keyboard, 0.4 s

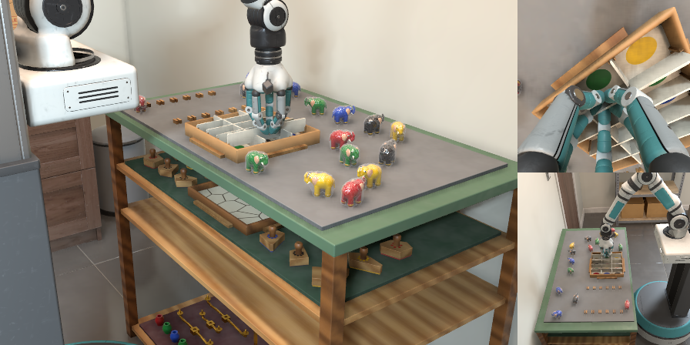R 23 464 1398, 2 100 -1, -56 2 83, 10, tips 0 -10 145, 11 -3 147, 7 12 147, -8 12 146, -10 -3 149. Base. Camera 522, 0 38 92, 100 0 0

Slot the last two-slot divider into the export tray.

> f13 x10 little -1 0 0
